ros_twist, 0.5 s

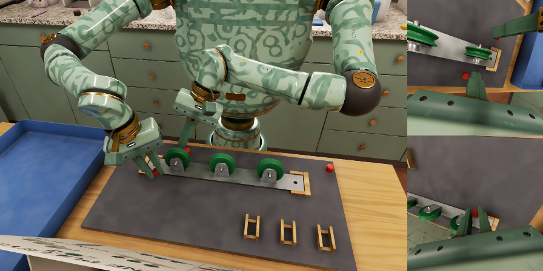R 468 -149 59, -11 31 -95, 35 -88 -33, 16. L 358 -109 62, 27 -37 -89, 0 -92 38, 0. Base. Camera 894 58 522, -76 -16 -62, -19 98 -2

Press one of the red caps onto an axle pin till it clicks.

right_twist: {linear: {x: -0.009, y: 0.037, z: -0.008}, angular: {x: -0.14, y: 0.69, z: -0.14}}
right_gripper: {position: 0.000}
left_twist: {linear: {x: 0.005, y: 0.001, z: -0.012}, angular: {x: -0.03, y: -0.08, z: 0.03}}
left_gripper: {position: 0.000}
cmd_vel: {linear: {x: 0.000, y: 0.000}, angular: {z: 0.000}}
